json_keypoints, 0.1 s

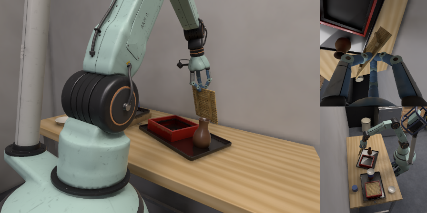R 540 21 226, 26 -14 -95, 87 -39 30, 1, tips 0 -12 144, 6 4 143, -6 3 143. Base. Camera -291 -330 355, 80 55 -25, 58 -81 8
{"arm": {"points": [509.0, 38.1, 341.0, 531.5, 24.7, 223.4, 549.5, 16.6, 229.6], "thumb": [0.0, -12.0, 144.0], "index": [5.7, 3.7, 142.6], "middle": [-5.6, 3.0, 143.1]}, "base": [0.0, 0.0, 0.000]}

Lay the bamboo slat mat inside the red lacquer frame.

{"arm": {"points": [491.8, 87.8, 341.2, 515.4, 72.5, 224.1, 532.0, 63.3, 230.3], "thumb": [0.0, -2.5, 139.1], "index": [-5.6, -3.0, 135.2], "middle": [6.1, -3.1, 135.8]}, "base": [-0.1, 0.1, 0.000]}
